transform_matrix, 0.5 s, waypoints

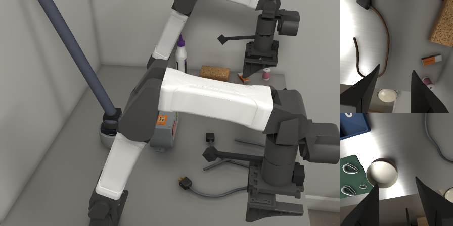R 397 -294 922, 3 -2 -100, 4 100 -2, 75. L 390 274 910, -3 0 -100, 5 100 -1, 65. Camera 328 -776 1532, -15 77 -61, 99 17 -4
right matrix: -0.999 0.045 0.030 0.397 0.044 0.999 -0.019 -0.294 -0.031 -0.018 -0.999 0.922; gripper: 0.075
left matrix: -0.998 0.055 -0.028 0.390 0.055 0.998 -0.005 0.274 0.028 -0.007 -1.000 0.910; gripper: 0.065

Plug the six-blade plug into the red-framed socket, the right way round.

left matrix: -0.839 0.536 -0.091 0.354 0.526 0.843 0.109 0.171 0.136 0.044 -0.990 0.897; gripper: 0.056
